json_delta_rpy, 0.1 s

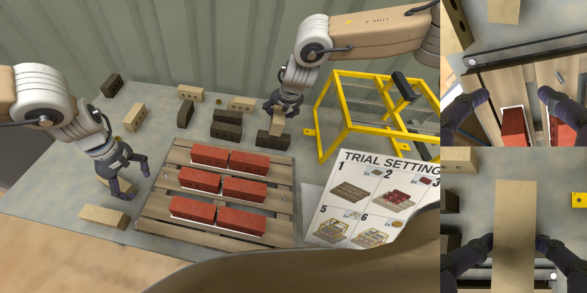R 486 -370 153, 33 -20 -92, -53 -85 0, 33, tips 0 -25 145, 0 25 146. L 377 120 132, -12 -14 -98, 77 -64 0, 53, tips 0 35 146, 0 -35 147. Base. Camera 89 -25 612, 57 -19 -80, -31 -95 0

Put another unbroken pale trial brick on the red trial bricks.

{"right": {"position": {"x": -16.1, "y": 15.7, "z": 8.8}, "grip": 0.15}, "left": {"position": {"x": 14.8, "y": 18.6, "z": -3.4}, "rotation": {"roll": 1.4, "pitch": -1.1, "yaw": -1.4}}}
